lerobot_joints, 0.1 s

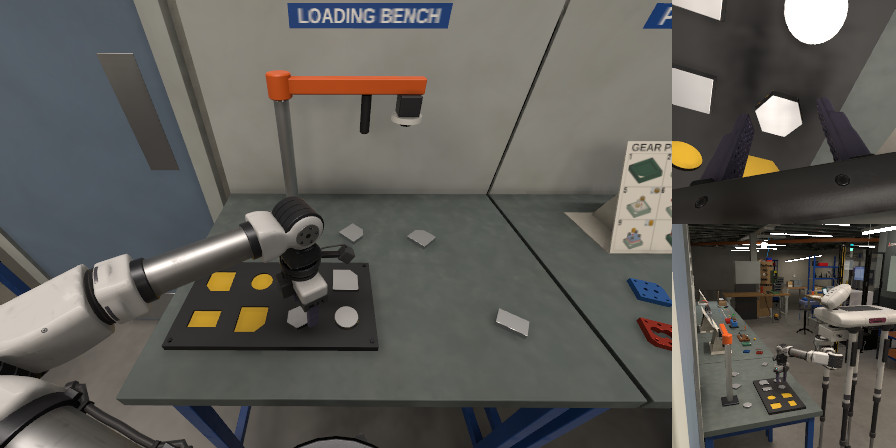R joints -78 99 82 133 79 90 3, 581 64 919, 1 2 -100, -86 -51 -2, 59. Torso joints 598. Base. Head 0 39. Camera 255 0 1401, 78 0 -63, 0 -100 0
{"j1.pos": -77.8, "j2.pos": 99.2, "j3.pos": 82.4, "j4.pos": 133.4, "j5.pos": 79.1, "j6.pos": 89.6, "j7.pos": 3.4, "grip.pos": 54, "t1.pos": 597.5, "forward.pos": 0.0, "left.pos": 0.0, "turn_left.pos": 0.0, "pan.pos": 0.0, "tilt.pos": 38.9}

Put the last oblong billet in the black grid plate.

{"j1.pos": -70.7, "j2.pos": 101.5, "j3.pos": 81.1, "j4.pos": 133.9, "j5.pos": 76.6, "j6.pos": 89.0, "j7.pos": -7.2, "grip.pos": 71, "t1.pos": 597.5, "forward.pos": 0.0, "left.pos": 0.0, "turn_left.pos": 0.0, "pan.pos": 0.2, "tilt.pos": 38.8}
